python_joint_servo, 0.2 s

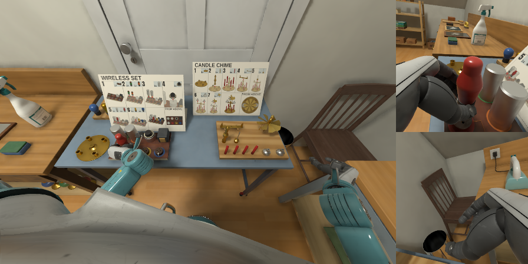R joints -11 33 -8 131 -23 -67 127, 450 -344 178, 81 21 -55, 25 -97 0, 25, tips 15 19 124, 15 75 126, 6 44 74. L joints -15 20 -9 120 -46 -94 144, 340 432 94, 65 38 -66, 45 -89 -6, 25, tips 15 -27 124, 21 -67 125, 4 -67 125. Torso joints 358. Base. Camera 122 21 626, 58 17 -80, 28 -96 0
right.servo_j([-0.196, 0.571, -0.144, 2.282, -0.410, -1.176, 2.224])
right.gripper.move(0.025)
right.move_thumb(0.015, 0.019, 0.124)
right.move_index(0.015, 0.075, 0.126)
right.move_middle(0.006, 0.044, 0.074)
left.servo_j([-0.255, 0.350, -0.162, 2.099, -0.799, -1.644, 2.515])
left.gripper.move(0.025)
left.move_thumb(0.015, -0.027, 0.124)
left.move_index(0.021, -0.067, 0.125)
left.move_middle(0.004, -0.067, 0.125)
torso.move(0.358)
base.move(0.000, 0.000, 0.000)

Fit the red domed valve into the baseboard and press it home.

right.gripper.move(0.026)
right.move_index(0.015, 0.075, 0.125)
left.servo_j([-0.257, 0.334, -0.172, 2.043, -0.818, -1.611, 2.557])
left.gripper.move(0.010)
left.move_thumb(0.016, -0.049, 0.118)
left.move_index(0.020, -0.053, 0.121)
left.move_middle(0.004, -0.059, 0.123)
